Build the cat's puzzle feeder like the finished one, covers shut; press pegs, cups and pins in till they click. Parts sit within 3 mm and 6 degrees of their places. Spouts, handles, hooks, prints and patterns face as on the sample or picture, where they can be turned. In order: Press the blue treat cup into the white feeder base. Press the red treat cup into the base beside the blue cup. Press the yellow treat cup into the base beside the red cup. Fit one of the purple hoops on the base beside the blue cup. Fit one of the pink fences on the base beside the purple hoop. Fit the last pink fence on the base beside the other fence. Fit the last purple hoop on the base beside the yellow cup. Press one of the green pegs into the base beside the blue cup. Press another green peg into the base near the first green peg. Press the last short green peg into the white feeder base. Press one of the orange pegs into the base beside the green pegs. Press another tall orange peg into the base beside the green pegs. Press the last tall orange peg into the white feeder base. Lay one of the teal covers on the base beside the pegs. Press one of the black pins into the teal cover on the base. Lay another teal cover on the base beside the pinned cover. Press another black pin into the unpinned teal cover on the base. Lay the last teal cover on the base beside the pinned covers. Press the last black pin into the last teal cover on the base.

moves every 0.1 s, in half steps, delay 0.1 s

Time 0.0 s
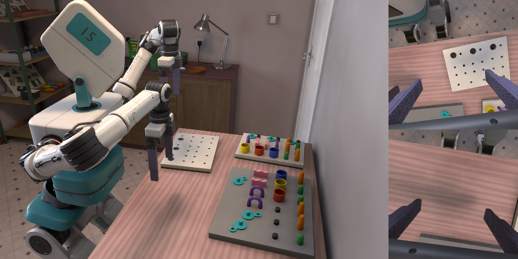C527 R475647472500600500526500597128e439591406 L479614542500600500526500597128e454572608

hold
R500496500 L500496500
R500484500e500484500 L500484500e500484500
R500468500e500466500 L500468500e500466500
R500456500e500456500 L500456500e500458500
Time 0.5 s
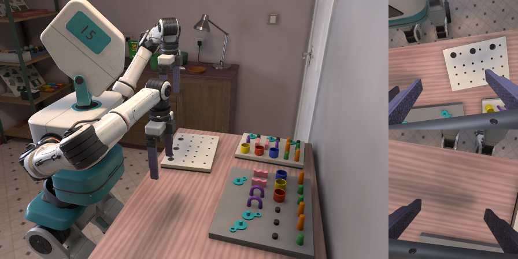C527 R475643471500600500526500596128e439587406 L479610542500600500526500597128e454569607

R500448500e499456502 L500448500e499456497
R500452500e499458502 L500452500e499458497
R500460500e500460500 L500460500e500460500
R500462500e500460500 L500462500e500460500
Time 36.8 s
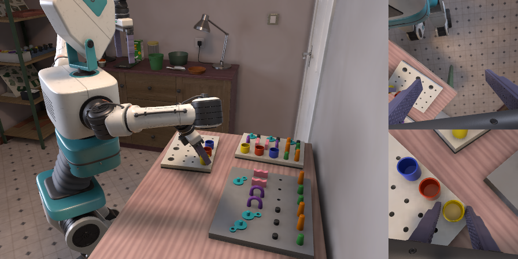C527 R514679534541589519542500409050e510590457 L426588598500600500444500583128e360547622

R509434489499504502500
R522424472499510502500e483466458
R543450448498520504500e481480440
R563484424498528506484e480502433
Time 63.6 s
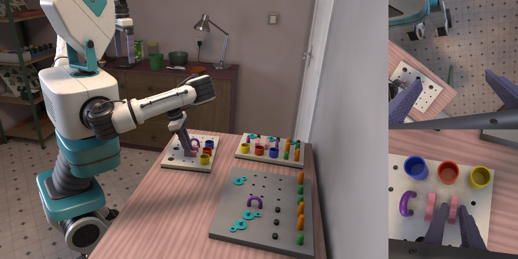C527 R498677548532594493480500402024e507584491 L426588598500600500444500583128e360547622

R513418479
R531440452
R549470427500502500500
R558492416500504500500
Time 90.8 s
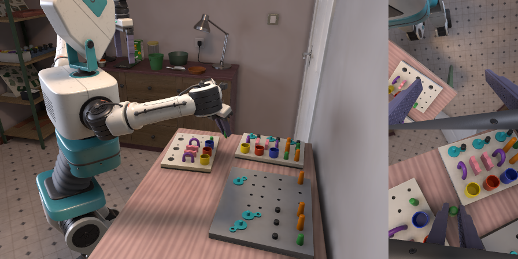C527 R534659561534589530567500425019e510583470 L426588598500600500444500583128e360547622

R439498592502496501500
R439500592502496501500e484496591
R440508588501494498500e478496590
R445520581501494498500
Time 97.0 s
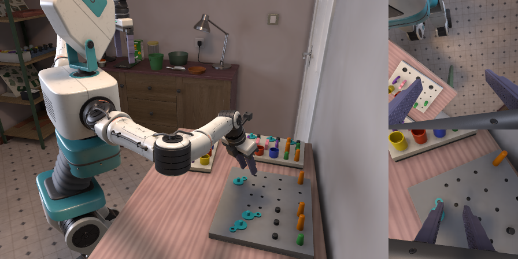C527 R554665492535589529563501422040e489598412 L426588598500600500444500583128e360547622

R539504404498502499500
R539502404498504499500
R539502404
R539502404498504499500
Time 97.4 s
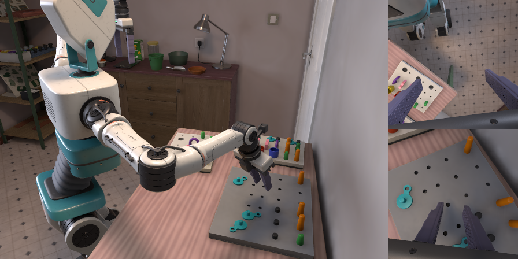C527 R564666468536589528561501421040e479605404 L426588598500600500444500583128e360547622

R539502404
R539502404500504500500
R540504402
R539504404498504499500
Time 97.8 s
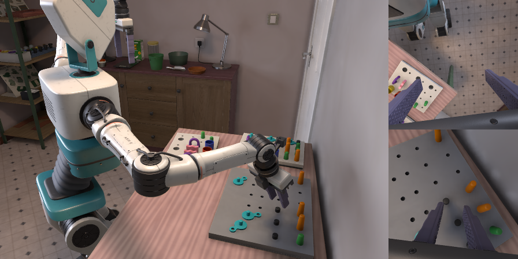C527 R572666446536589528559501419040e477606403 L426588598500600500444500583128e360547622

R541502406
R538502412498502499500
R529502430
R521502450498502499500
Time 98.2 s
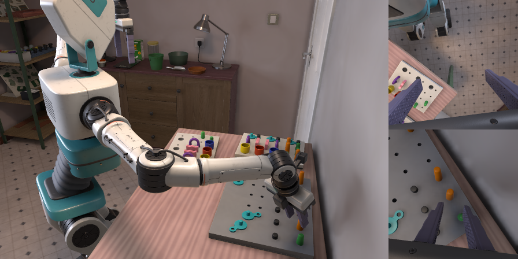C527 R580667428537589527558501418040e480604405 L426588598500600500444500583128e360547622

R511500474
R503500493
hold
hold
R499520502
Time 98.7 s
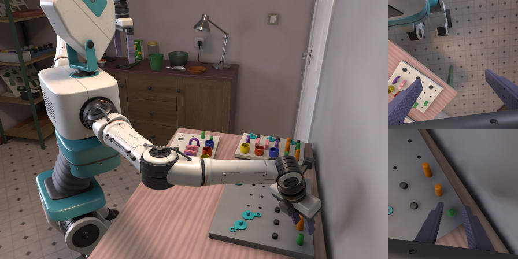C527 R581667424537589526557500418040e481603406 L426588598500600500444500583128e360547622

R499540502
R499550502
R501552503
R500542500
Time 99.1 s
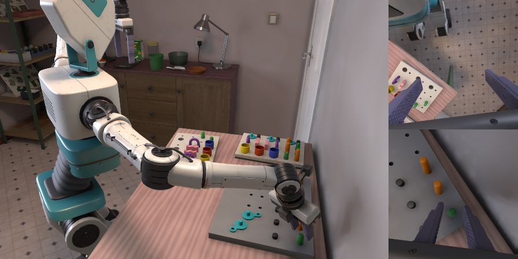C527 R581676425537589526557500418040e482604407 L426588598500600500444500583128e360547622

R500530500
R500516500
R500504500
hold
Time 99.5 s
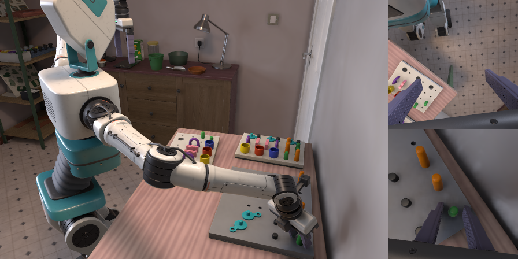C527 R581681425537589526557500418040e483604407 L426588598500600500444500583128e360547622

R500498500500502500460
hold
hold
hold
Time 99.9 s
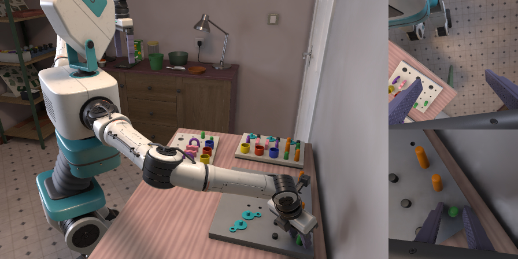C527 R581681425537589525556500417040e483604407 L426588598500600500444500583128e360547622

hold
hold
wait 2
R500482500
R500458500
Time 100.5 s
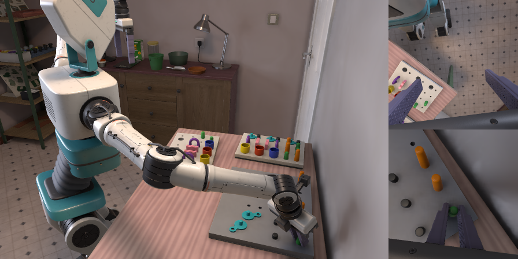C527 R581681425537589525556500417019e482604407 L426588598500600500444500583128e360547622

R499430502
R495412511502498501500
R483422536500496500500
R470444563500494500500
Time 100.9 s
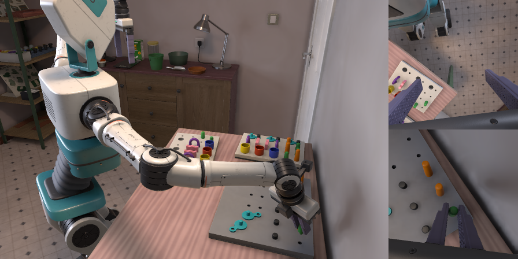C527 R581667426537589526557500418019e481604406 L426588598500600500444500583128e360547622

R461470584500492500500
R455492594502490501500
R453502598502490501500
R455502598502492501500
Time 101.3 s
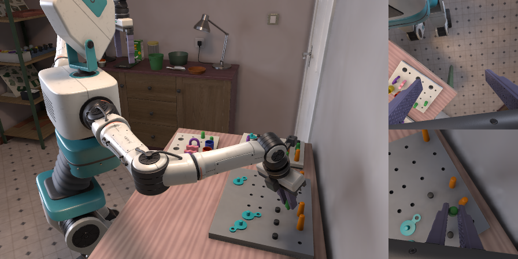C527 R573659443536589527561499421019e476605403 L426588598500600500444500583128e360547622

R456500597501492503500
R454500596501490503500
R454500596500490500500
R454500596500490500500
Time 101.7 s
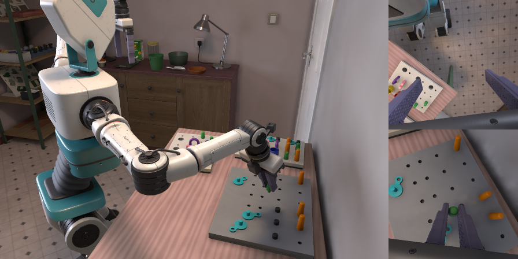C527 R563659464534589530566500425019e477604403 L426588598500600500444500583128e360547622

R454500596502490501500
R454500596502492501500
R453500598502492501500
R456500597500490500500e538480533 Le500500500
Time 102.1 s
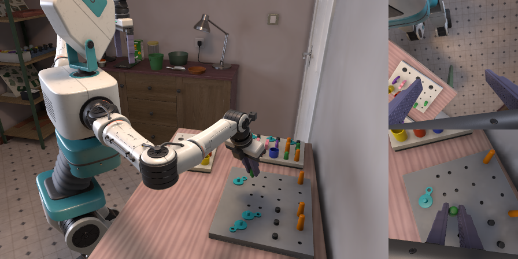C527 R553659485532589532571500429019e482603407 L426588598500600500444500583128e360547622

R456500597500490500500
R457496595500492500500
R452502595502492501500
R454500596502490501500
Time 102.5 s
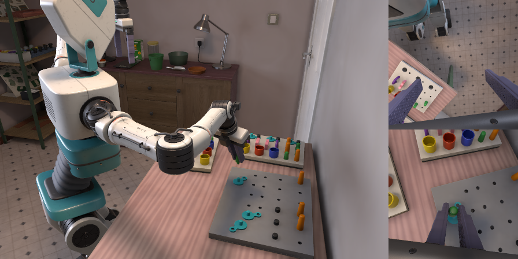C527 R541659509530589534576500435019e494597418 L426588598500600500444500583128e360547622

R454500596500490500500e545474564
R454498596500492500500e543468574
R454498596502492501500e539474579
R456500597502492501500e536482582
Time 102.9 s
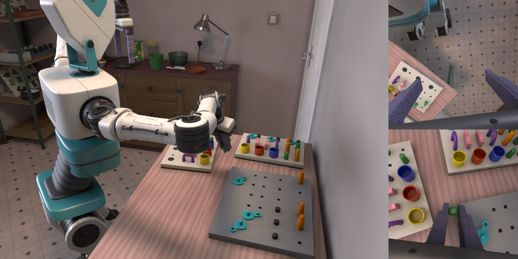C527 R531659531527589536580500440019e504591435 L426588598500600500444500583128e360547622

R456500597502490501500e530482584
R454498596500490500500
R455498594500492500500
R455500594503492499500
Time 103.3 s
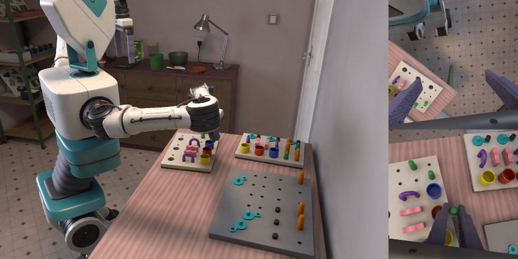C527 R522659550525589537584500445019e509588450 L426588598500600500444500583128e360547622

R454500596503490499500e506490596
R454500596500490500500e500488595
R455500594500492500500
R455502594502492501500
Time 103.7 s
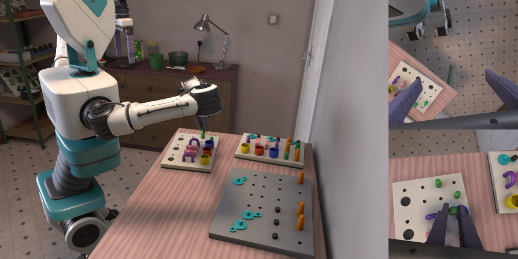C527 R511659574522589539587500451019e510586477 L426588598500600500444500583128e360547622

R456508592503490499500
R459522585503490499500
R474552558
R488574530e492536540
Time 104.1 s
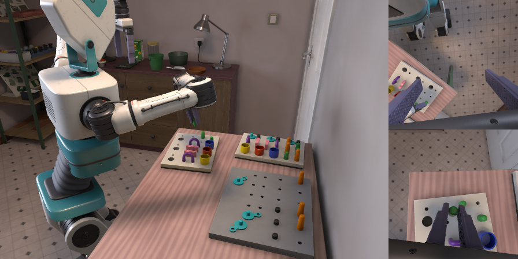C527 R502662591520589541590500457019e507588492 L426588598500600500444500583128e360547622

R496566509e498526516
R499544502e500518504
R501522498500500500500e501516503
R501508498e501504498
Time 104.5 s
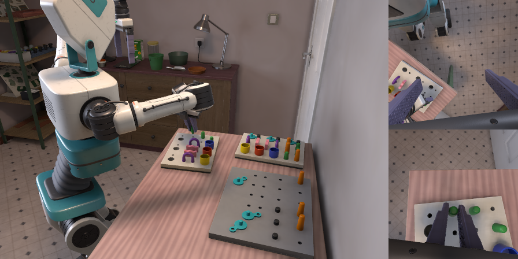C527 R501675595519589542590500457019e506594497 L426588598500600500444500583128e360547622

hold
hold
R501506498
R503512497
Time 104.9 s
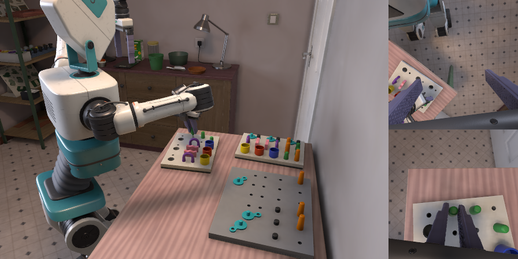C527 R501676595520589541590500457019e506595497 L426588598500600500444500583128e360547622

R503516499
R500516500
R500510500
hold
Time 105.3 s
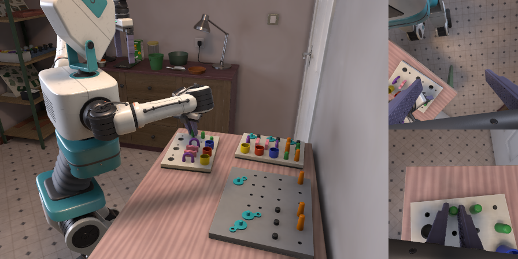C527 R501679595520589541590500457019e506597497 L426588598500600500444500583128e360547622

hold
R500518496497500501500
R500532494495500502500
R500542489492502503500
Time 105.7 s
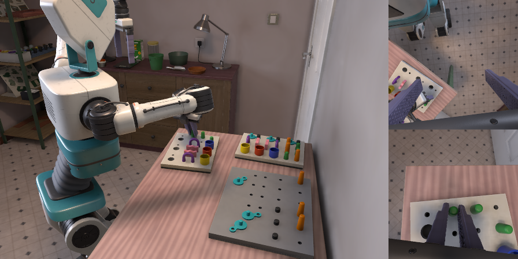C527 R501680595519589541590500457019e506597497 L426588598500600500444500583128e360547622

R501550487490502503500
R499552487
R501548487
R501524492495500502500
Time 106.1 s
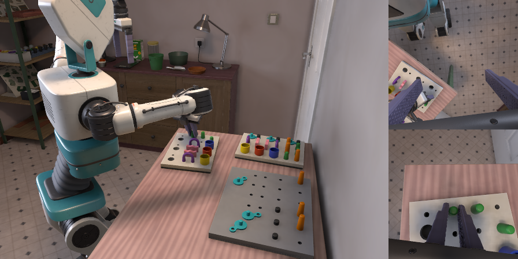C527 R501681595519589541590500457019e506598498 L426588597500600500444500583128e360547622

R501500498498500499500
R501496498500500500500
R500494500
hold
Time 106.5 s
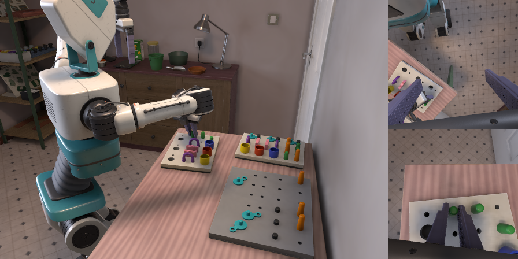C527 R501681595519589541590500457019e506598497 L426589598500600500444500583128e360548622

hold
R501494498500500500512
hold
hold
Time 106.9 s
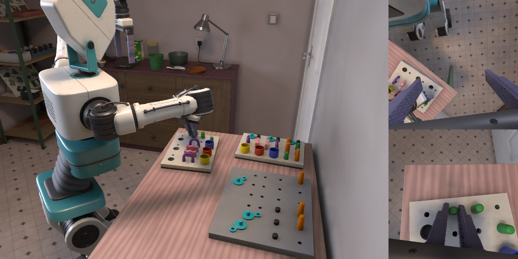C527 R501681595519589541590501457019e506598497 L426588598500600500444500583128e360547622

hold
R498498499
R500482500
R500460500
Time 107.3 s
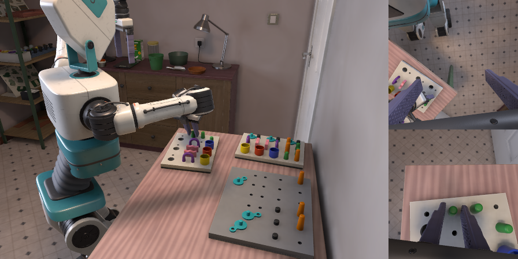C527 R501680594519589541590501457031e507598497 L426588598500600500444500583128e360547622

R507434492
R521420481500502500500e504450469
R547440459501506498500e510460448
R568474439501512498509
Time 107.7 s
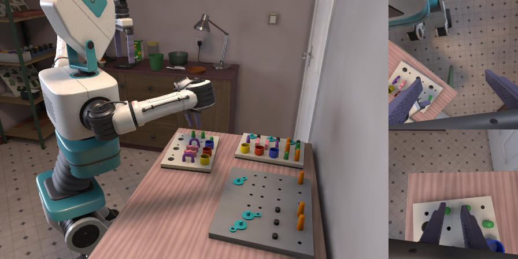C527 R506664590521589541589500455031e508588490 L426588598500600500444500583128e360547622

R579496429503512499500
R582502428503512499500
R580504427503512499500
R580504427501512498500
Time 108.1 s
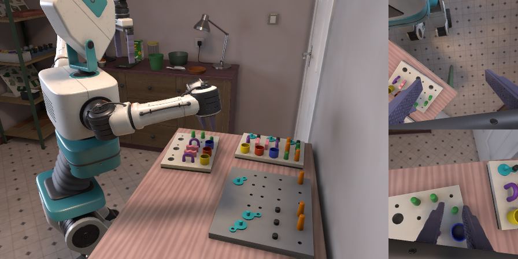C527 R522663576525588541585500448040e511589476 L426588598500600500444500583128e360547622

R580504427501512498500e500502431
R581504429503512497500
R582504428503512497500
R580504427501512498500
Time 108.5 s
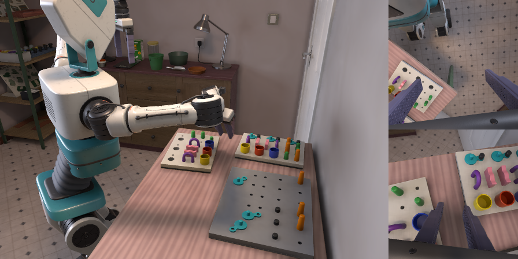C527 R542664557530586541580500440040e511592457 L426588598500600500444500583128e360547622

R580502427501512498500
R581502429503512499500e490504455
R581502429503512497500
R580502427502512496500
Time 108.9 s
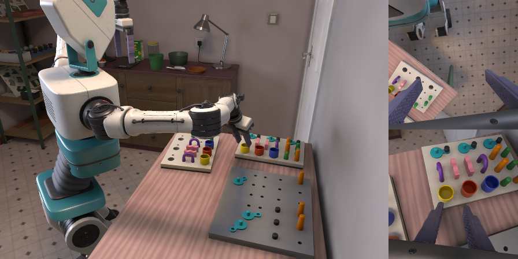C527 R558665543534585539575501434040e509593449 L426588598500600500444500583128e360547622

R578504426501512498500
R580502427502512496500
R582504428502512496500
R582504428502512496500
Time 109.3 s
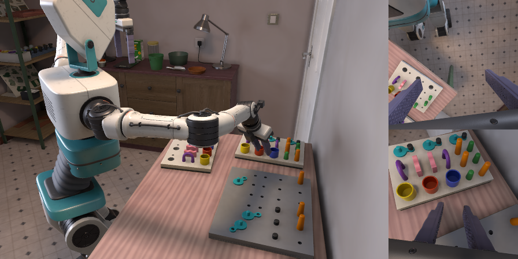C527 R575666527539584537568500427040e507596441 L426588598500600500444500583128e360547622

R580502427502512496500
R580502427501512498500e500506500
R579502429503512499500e503506508
R575504433502512496500e504510510
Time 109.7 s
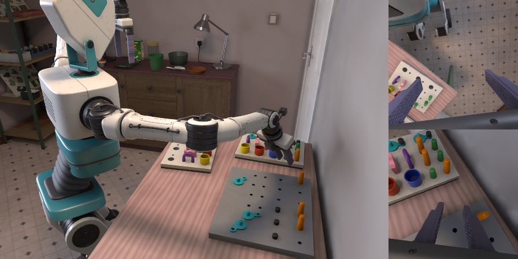C527 R593666511544583535562500421040e507599439 L426588598500600500444500583128e360547622

R559502446502510496500e504510510
R541500463501506498500
R520500482
R506500496
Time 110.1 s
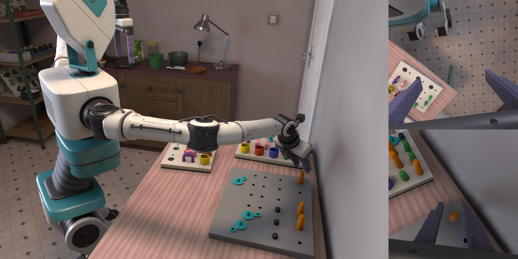C527 R605667500547582533557501418040e508601442 L426588598500600500444500583128e360547622

hold
hold
R499518497
R498538495
R498550495
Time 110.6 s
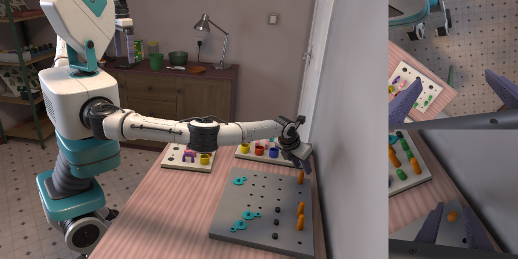C527 R605669500547582533557500418040e508601442 L426588598500600500444500583128e360547622

R498550499
R499542502
R500530500
R501514498
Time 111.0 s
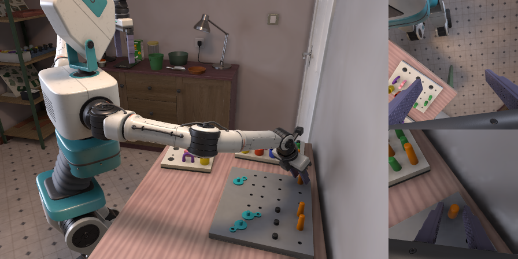C527 R604679500547582533557500418040e508606443 L426588598500600500444500583128e360547622

R500504500
hold
R499500502500500500460
hold
hold
